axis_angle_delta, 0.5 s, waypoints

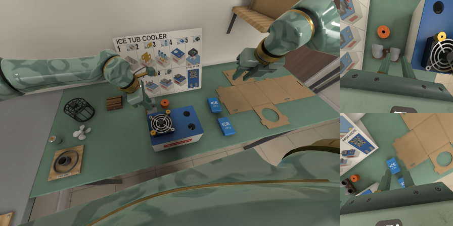R 405 -380 214, 31 -12 -94, -39 -92 -1, 30. L 453 -13 113, -3 -34 -94, -100 7 1, 30. Base. Camera 148 -19 518, 50 -15 -85, -28 -96 0

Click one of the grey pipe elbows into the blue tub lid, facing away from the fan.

right position: 0.0 0.0 0.0; rotation: -0.18 0.90 -0.40 0.5
left position: 0.2 0.1 -0.5; rotation: -0.10 -0.13 0.99 0.6; gripper: 4.4
base: 0.0 0.0 0.0
